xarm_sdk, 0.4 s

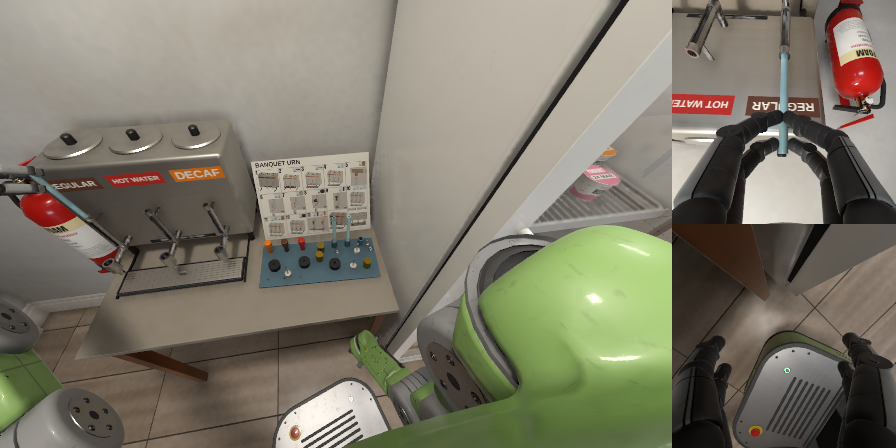R 224 -234 443, -3 -15 -99, -89 -45 9, 126, tips 18 -74 147, 18 74 147, -18 74 147, -18 -74 147. L 780 411 1168, 70 -22 -68, 30 95 -1, 0, tips 18 5 146, 18 -8 146, -18 -12 147, -18 12 147. Base. Head -26 50. Camera 103 -32 1526, 58 -28 -77, -43 -90 0
right.set_servo_cartesian([224.5, -234.0, 442.8, 174.6, -6.9, -62.5])
right.set_gripper_position(850)
right.move_thumb(18.4, -73.9, 146.6)
right.move_index(18.4, 73.8, 146.7)
right.move_middle(-18.4, 73.8, 146.7)
right.move_ring(-18.4, -73.7, 146.7)
left.set_servo_cartesian([779.6, 410.9, 1168.0, -179.4, 47.1, 163.2])
left.set_gripper_position(0)
left.move_thumb(18.1, 5.1, 146.4)
left.move_index(18.4, -8.0, 146.3)
left.move_middle(-18.4, -12.2, 146.6)
left.move_ring(-18.4, 11.8, 146.8)
base.move(0.0, 0.0, 0.0)
head.move(-25.6, 50.2)

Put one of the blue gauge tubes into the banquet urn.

right.set_servo_cartesian([224.5, -233.9, 442.9, 174.6, -6.8, -62.5])
right.move_thumb(18.4, -73.8, 146.7)
right.move_index(18.4, 73.6, 146.7)
right.move_middle(-18.4, 73.6, 146.7)
right.move_ring(-18.4, -73.6, 146.7)
left.set_servo_cartesian([777.9, 411.0, 1131.6, -179.4, 48.1, 163.2])
left.move_thumb(18.1, 2.5, 145.2)
left.move_index(18.4, -4.7, 145.1)
left.move_middle(-18.4, -6.8, 144.5)
left.move_ring(-18.4, 6.2, 144.6)
base.move(0.0, -0.1, 0.0)
